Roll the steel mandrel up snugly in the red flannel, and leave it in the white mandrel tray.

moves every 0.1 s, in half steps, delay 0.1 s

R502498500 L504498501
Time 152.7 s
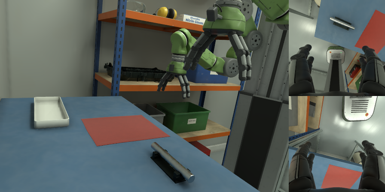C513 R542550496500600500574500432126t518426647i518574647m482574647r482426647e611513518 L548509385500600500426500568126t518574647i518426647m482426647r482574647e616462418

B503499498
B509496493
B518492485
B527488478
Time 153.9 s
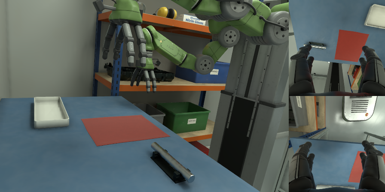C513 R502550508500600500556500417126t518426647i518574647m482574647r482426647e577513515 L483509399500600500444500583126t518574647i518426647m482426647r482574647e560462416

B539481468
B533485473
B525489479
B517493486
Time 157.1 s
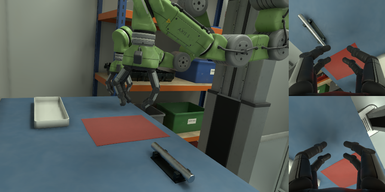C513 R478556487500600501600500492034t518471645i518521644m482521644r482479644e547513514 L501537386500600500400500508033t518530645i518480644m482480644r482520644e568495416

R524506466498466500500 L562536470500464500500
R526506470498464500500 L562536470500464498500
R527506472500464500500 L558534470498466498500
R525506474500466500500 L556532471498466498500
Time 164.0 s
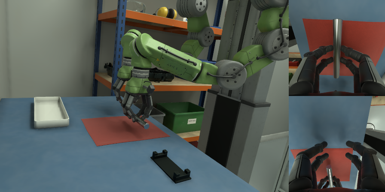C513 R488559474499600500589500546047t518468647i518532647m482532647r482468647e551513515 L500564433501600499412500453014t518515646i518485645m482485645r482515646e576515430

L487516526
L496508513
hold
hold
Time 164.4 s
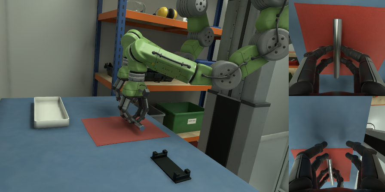C513 R488559474500600500589500546047t518468647i518532647m482532647r482468647e551513515 L497568438501600499412500453014t518515646i518485645m482485645r482515646e573516431

hold
hold
L502506500500502500500
L502514500502504500500
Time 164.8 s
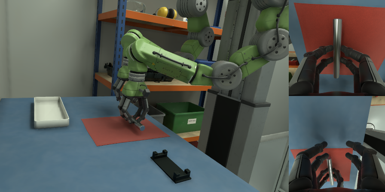C513 R488559474499600500589500546047t518468647i518532647m482532647r482468647e551513515 L497568438500600500412500453014t518515646i518485645m482485645r482515646e574516431

L502516500
L502512498
L504506499
hold
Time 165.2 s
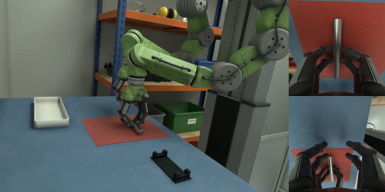C513 R488559474500600500589500546047t518468647i518532647m482532647r482468647e551513515 L498572438500600501411501454014t518515646i518485645m482485645r482515646e574517431

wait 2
L502498500t500483492i500525488m500524488r500475487
Lt500494498i500509497m500509497r500491497
L502496500t500501500i500499500m500499500r500501500
L502492500t500501500i500499500m500499500r500501500
L502478500t500501500i500499500m500499500r500501500
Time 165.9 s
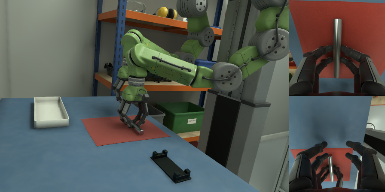C513 R488559474499600500589500546047t518468647i518532647m482532647r482468647e551513515 L498572438500600500411500454018t518517646i518483646m482483646r482517646e574517431

R504500499 L504466499t500502500i500499500m500499500r500502500
R514504492 L517466495t500506500i500495500m500495500r500506500
R525506484 L534470492t500512500i500488500m500488500r500512500
R536508480 L558484484t500512500i500488500m500487500r500512500
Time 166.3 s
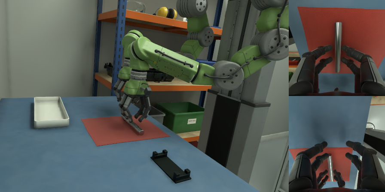C513 R490559473500600500589500546047t518468647i518532647m482532647r482468647e552514515 L500565437500600500411500454026t518521646i518480646m482480646r482521646e575516431

R540510479 L577498479i500491501m500491501
R541514477 L583502478r500505500
R541514477498498498500 L576502481m500498500
R541512477 L558504484i500499500m500499500
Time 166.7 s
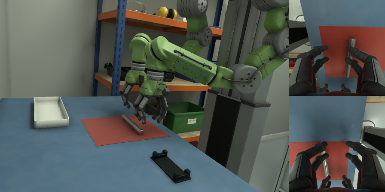C513 R498562468499600500589500546047t518468647i518532647m482532647r482468647e554515517 L515564433499600501411500454046t518531646i518469647m482469647r482531646e589517429

R536512478 L538504490
R532512481 L519502495
R525508486 L506500499
R513504494
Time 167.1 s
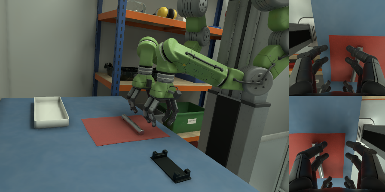C513 R505565463500600500588500547047t518468647i518532647m482532647r482468647e556517519 L522565431500600501411500454047t518531646i518468647m482468647r482532646e598517429

R504500499
L502500500
R502498500
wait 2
R502512500 L502512502
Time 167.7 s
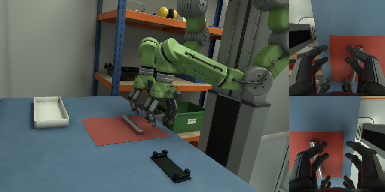C513 R506565463500600500588500547047t518468647i518532647m482532647r482468647e556517519 L522565431500600501411500454047t518531646i518468647m482468647r482532646e598517429

R502524500500502502500 L502524502498498502500
R502528500 L502528500
R502526500 L504526501
R500522500 L502522502
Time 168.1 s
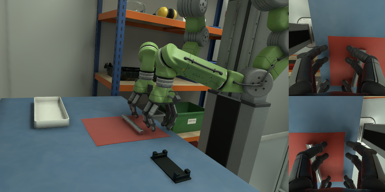C513 R506570462500600500589500546047t518468647i518532647m482532647r482468647e557518520 L523570431500600500412500453047t518531646i518468647m482468647r482532646e599519429

R502516500 L502518502
R502508502
hold
L502504500i500499500
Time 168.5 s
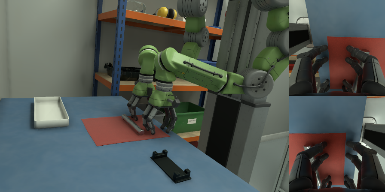C513 R506573462499600499589501546047t518468647i518532647m482532647r482468647e557519520 L523573432499600500412499453047t518531646i518469646m482469646r482532646e599520429

hold
Rt500503500i500497500m500497500r500503500 Lt500498500i500502500m500502500r500498500
R500504500t500505500i500495500m500495500r500505500 L500504498t500496500i500504500m500505500r500496500
R498504500t500505500 L498504498
R496504499t500505500i500495500m500495500r500505500 L496504497t500496500i500505500r500496500
R494504499t500505500i500495500m500495500r500506500 L495504495t500496500i500505500m500505500r500496500
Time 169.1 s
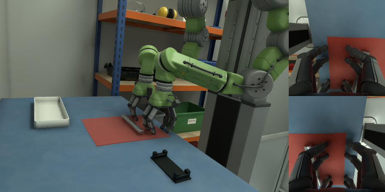C513 R506572462499600499589501546042t518473647i518531647m482528647r482470647e557519520 L522573432500600500412500453042t518528646i518470646m482470646r482530646e599520429

R494504497t500506500i500494500m500495500 L495504495r500496500
R494504497t500506500m500495500r500506500 L495504495t500496500i500505500r500496500
R494504499t500506500i500494500m500495500r500506500 L495504495t500496501r500496501
R494504499t500506500m500495500r500506500 L493504495i500504500r500496500
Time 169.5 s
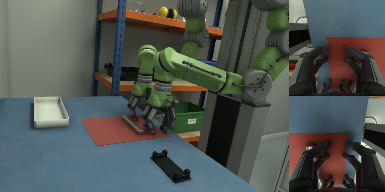C513 R505572462500600500589501546034t518481647i518530647m482522647r482474647e556519519 L522573431500600500411500454031t518523646i518476646m482468647r482526646e598520429

R494504497t500506500i500494500m500495500r500506500 L493504495t500496500i500504500r500495500
R494504497t500506500i500493499m500494500r500507499 L495504495t500495500i500504500m500506500r500495500
R494504499t500506500m500494500r500506500 L495504495t500495500i500504500r500496500
R494504499t500506500m500494500r500506500 L495504495t500495500i500504500r500495500
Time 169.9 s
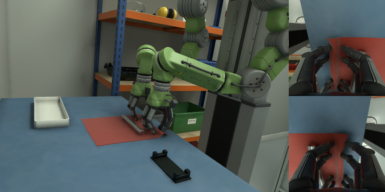C513 R504572461500600500589500546024t518488647i518528647m482516647r482480647e555519518 L520573431500600500411500454021t518517647i518480646m482469647r482521646e597520429

R494504499t500506500i500494500m500494500r500506500 L495504495t500495500i500504500r500495500
R494504499t500506500i500495500m500494500r500506500 L495504495t500495500i500505500m500507499r500496500
R496504499t500506500i500495500m500494500r500506500 L495504495t500495500i500505500r500495500
R498504500t500506500i500495500m500494500r500506500 L493504495t500495500i500505500r500495500
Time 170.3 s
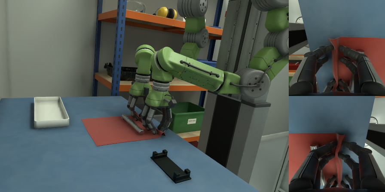C513 R503572460499600499589501546009t518495647i518520647m482509647r482486647e554519517 L519573430500600500411500453010t518511647i518485646m482469647r482515646e596520429

R498504500i500495500m500494500r500506500 L495504495t500495500i500505500r500495500
R498504500t500501499i500495500m500493499r500506499 L496504497t500496500i500505500m500505500r500496500
Ri500494500r500507499 Lt500496500i500505500m500505500r500496500
Ri500494499m500496498r500507499 L500504498t500495500i500506500m500505500r500496500
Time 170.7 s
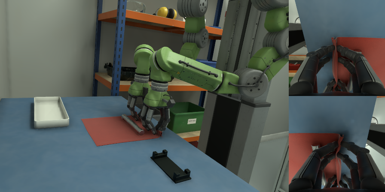C513 R502572460500600499589501546002t518498647i518516647m482506648r482490648e554519517 L518573429500600500412499453001t518505647i518488647m482475647r482510646e595520429

Ri500493499r500503499 Li500501499m500505500r500496500
Ri500493499 Lt500499499m500505500r500495500
Ri500493499 Lt500499499m500505500r500495500
Rt500501500i500492499m500496499 Lm500505500r500495500
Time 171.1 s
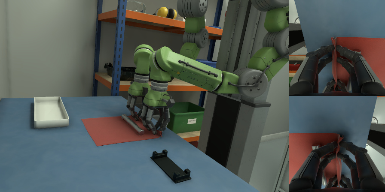C513 R502572460500600499589501546000t518497647i518513648m482507648r482491648e554519517 L518573429499600499412499453001t518503647i518487647m482480647r482505647e594520429

Li500501500m500505500
Ri500491499 Lm500505500r500499500
Ri500491498 Lm500505500
Ri500490498 Lm500506500
Rt500503499i500494498m500496498r500503499 Lm500506499
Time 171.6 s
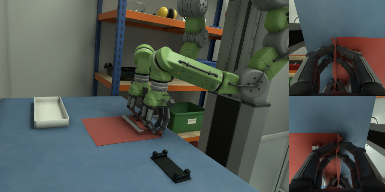C513 R502572460500600500589501546000t518496648i518512649m482507648r482491648e554519516 L518572429499600500412499453001t518503647i518487647m482485647r482504647e594520429

Rt500509496i500485494m500486494r500512495 Lm500507499
Rt500516492i500476488m500478488r500521489 Lm500507499
Rt500520488i500470483m500472483r500528484 Lm500508499r500498499
Rt500520489r500527485 Lm500508499
R498504502 L500504498m500509499
R498496500 L498496498m500509498
R496486499 L495488495m500510498
R494478499 L493478495t500496498i500506498m500510496r500493497
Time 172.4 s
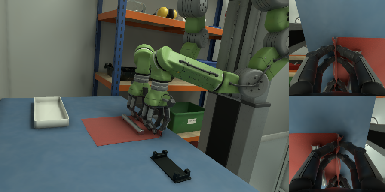C513 R502572460500600500589500546000t518496647i518512648m482506648r482491647e554519516 L518572429499600500412499453001t518504647i518487647m482490649r482506648e594520429

R492474497 L490474496t500490495i500516494m500519491r500483492
R492478497 L493478495t500484491i500524488m500527484r500474486
R492482497 L493482495t500483490i500526486m500529482r500472484
R496490497 L494490497
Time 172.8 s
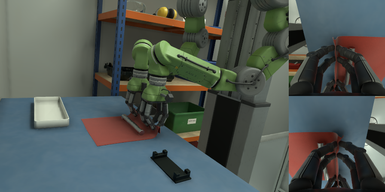C513 R500567459500600499589501546000t518496647i518512648m482506648r482491647e552518515 L516567428499600500412499453000t518503646i518488647m482491649r482506647e592518429

Li500525487
hold
hold
R489492494 L491492494
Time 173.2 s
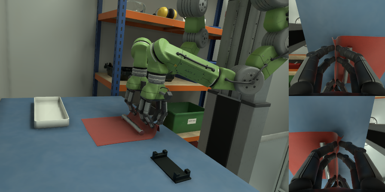C513 R499566459500600500589500546000t518496647i518512648m482506648r482491647e551518514 L515566427500600500412499453000t518503646i518488647m482491648r482506647e591518429

R476488488 L478486488
R466488484 L469488482
R463492481 L463494479
R463498479 L461500479
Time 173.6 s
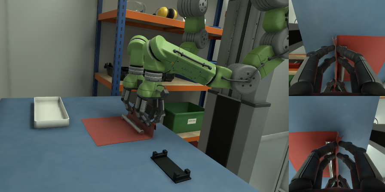C513 R494564456500600500589500546000t518496647i518512648m482506648r482491647e548517510 L510564425500600500412499453000t518503646i518488647m482491648r482506647e586517428

R465504482 L465504482
R472510487500500500500 L472508485
R479514490 L480514488500500500500
R485516491 L485518491
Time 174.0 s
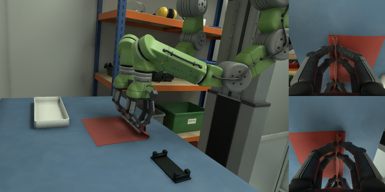C513 R486565452500600500589500546000t518496647i518512648m482506648r482491647e541516505 L502565421500600500412500453000t518503646i518488647m482491648r482506647e578516427

R487516494 L489516494
R492510497 L495508495
Ri500470484
hold
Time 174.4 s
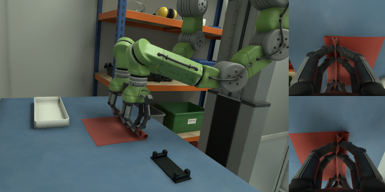C513 R483568450500600500589500546000t518496647i518512648m482506648r482491647e539517503 L499568419500600500412500453000t518503646i518488647m482491648r482506647e575516426

hold
R504502503t500516491i500473486m500475486r500524487 L502498500t500486492i500523489m500526485r500476487
R504500503t500504495i500486492m500489493r500511493 L502496500t500497496i500512494m500513492r500490493
R504498503t500491498i500501497m500506498r500497498 L502494500t500510500i500499499m500497497r500506499
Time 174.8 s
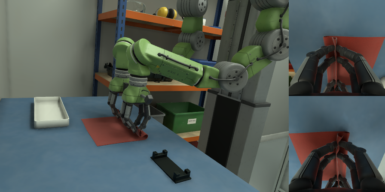C513 R483568450500600500589500546000t518496647i518512648m482506648r482491647e539517503 L499568419500600500412500453000t518503646i518488647m482491648r482506647e575516426

R504494503t500487500i500507499m500512499r500491500 L500492500t500514501i500493500m500492499r500512500
Rt500486501i500510500m500513500r500490501 L502494500t500514501i500491501m500490500r500514501
R502492500t500493501i500507501m500508501 L502492500t500507501i500494501m500493501r500509501
R502480500r500497500 L504482503t500502500m500497500r500503500
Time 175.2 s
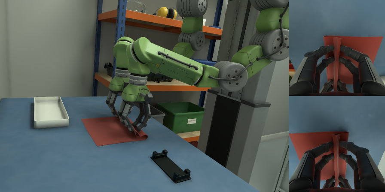C513 R483567451500600500589500546012t518486646i518514646m482513646r482486646e539517503 L499567419500600500412500453013t518514647i518486646m482486646r482513646e575516426

R508470503t500503500i500498500m500498500r500503500 L507472505t500497500i500503500m500504500r500497500
R527478511t500505500i500496500m500495500r500505500 L525478517t500494500i500505500m500506500r500495500
R548490519t500505500i500496500r500505500 L544490528r500495500
R561498523t500505500i500496500m500495500r500505500 L557498536t500495500i500505500m500505500r500495500
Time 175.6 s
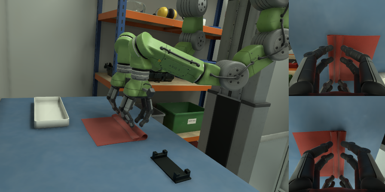C513 R486563452500600500589500546017t518484647i518517646m482516646r482484647e541515504 L501563421500600500412500453015t518516647i518484647m482485647r482516647e577515427

R565502526t500504500i500496500m500496500r500504500 L560502537t500496498i500505498m500506498r500494498
R553504522t500504498i500495498m500495498r500505498 L549506531t500489495i500515493m500516492r500484493
R534504514t500510496i500485494m500485494r500515494 L533504522t500498499i500503499m500504499r500497499
R515502505t500501500i500499500m500498500r500502500 L515502509t500495498i500507497m500508497r500492497
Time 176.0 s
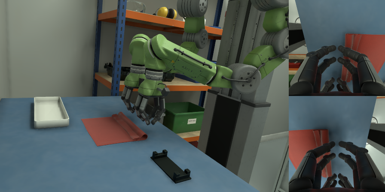C513 R498563457499600500589501546006t518490646i518512646m482511646r482489646e550517512 L513563428499600499412499453000t518508645i518493644m482494644r482507644e588517429

R506502501t500504499i500494498m500493498r500507498 L504500503t500501501i500499501m500500501r500500501
Rt500496502i500504503m500504502r500496502 Lt500503502i500496503m500495502r500503502
Ri500503502 L502500500
R500500500t500497501 L502502500
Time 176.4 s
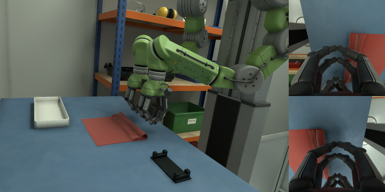C513 R500564457500600500589500546000t518493645i518507645m482507645r482493645e551517513 L515564429500600500412500453000t518508645i518492645m482493646r482508646e590517429

R498516500 L498516500
R492532497 L492532497r500501500
R485534491 L485536491
R478526488 L480528488
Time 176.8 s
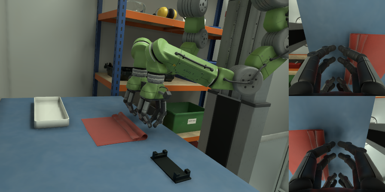C513 R499567457500600500589500546004t518490646i518510646m482510647r482490647e550518513 L514567429500600500412500453004t518510646i518490647m482490647r482510646e589518429

R472510485 L472508485
R466492484 L469492482
R466486484 L467486482
R465486482 L465486482
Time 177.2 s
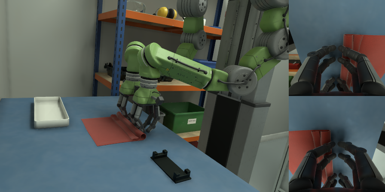C513 R494570454500600500589500546004t518490646i518510646m482510647r482491647e546519508 L508570426500600500412500453004t518510646i518490647m482489647r482510646e584518428

R463490481 L463490479
R463494481 L463494479
R461498481 L463498479t500502501r500502501
R459502479t500495502r500496501 L461502479t500504502r500504502
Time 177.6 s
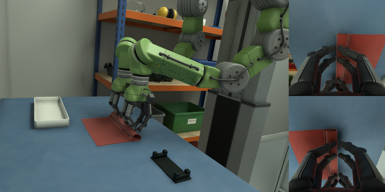C513 R485567449500600500589500546001t518493645i518510646m482510647r482493646e539517502 L500568421500600500412500453001t518507645i518490647m482489647r482508645e575516427

R461506479t500494503r500494502 L461506479t500506503
R461506481 L461508479t500505502r500505503
R463504481t501500500r500496502 L463506481t500501500
R464508484t500501499r500500501 L465506482t500499499r500501500
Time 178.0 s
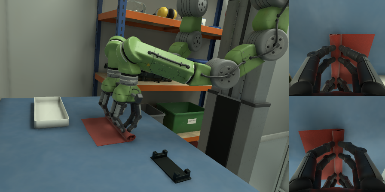C513 R476567444500600500589500546006t518488647i518510646m482511647r482489647e532515496 L491568417500600500412500453006t518512647i518490647m482490646r482511647e567514425

R464514484i500502501r500502500 L467516482r500499499
R467514482r500502499 L467516482i500498501r500498499
R476492488 L476494488
R492468497i500503501m500503501 L493470495i500496502m500497502
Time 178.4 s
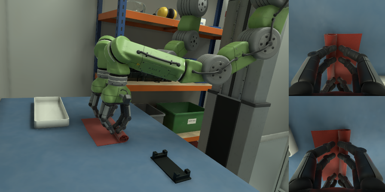C513 R467569440500600500589500546004t518489646i518509646m482509646r482489647e525512491 L482569412500600500412500453003t518511647i518492646m482492645r482511647e558511423

R523462510500500502500i500501501m500501501 L523464510i500498501m500498501
R550474525 L550476525m500499500
R567490534i500499500 L567488536i500500499m500500499
R569500534m500499499 L571498537
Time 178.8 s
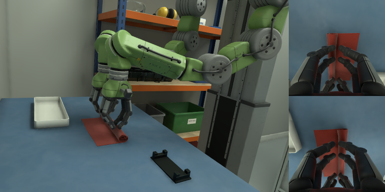C513 R470563442500600500589500546006t518489646i518511647m482511647r482489647e528512493 L485564414500600500412500453006t518511646i518489647m482489647r482511647e562511424

R556504528 L556504528
R535504518 L535504518
R517502507 L515504509
L504502503
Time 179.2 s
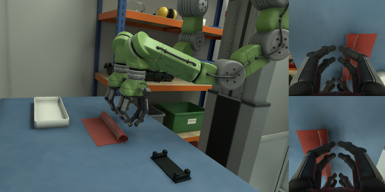C513 R482563448499600500589501546006t518489646i518511647m482510646r482489647e537515501 L497563420499600500412499453006t518511646i518489646m482489646r482511647e573515427

hold
hold
hold
hold
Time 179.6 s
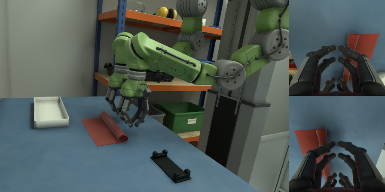C513 R483564448500600500589500546005t518489646i518511647m482510646r482489647e538515501 L497564420500600500412500453006t518511646i518489646m482489646r482511647e574515427

L504498501
R502500500
hold
hold
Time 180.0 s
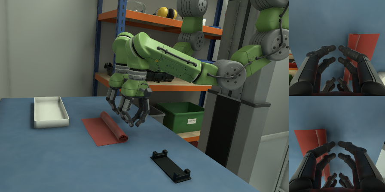C513 R483564448500600500589500546005t518489646i518511647m482510646r482489647e538515501 L498564420500600500412500453006t518511646i518489646m482489646r482511647e574515427

hold
R500516500 L500516502
R496532497 L496532499
R489534494 L489534494
